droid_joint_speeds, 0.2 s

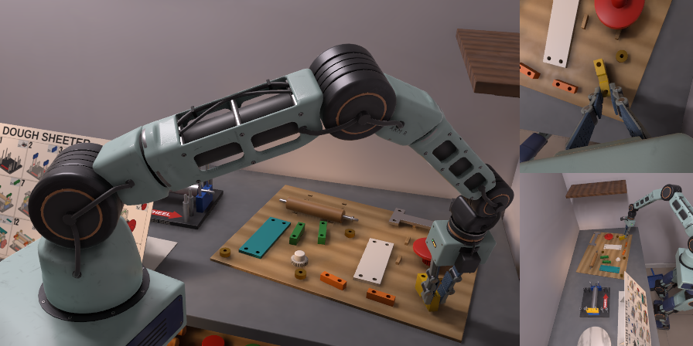R joints 59 63 21 71 -5 47 -81, 511 -403 849, 22 16 -96, 57 -82 -1, 17. Torso joints 408. Base. Camera -392 -474 1509, 80 41 -44, 47 -88 2

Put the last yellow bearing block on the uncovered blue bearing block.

[-0.02, -0.22, 0.01, 0.21, 0.04, -0.02, 0.11, 1.00, 0.000, 0.000, 0.000, 0.00]
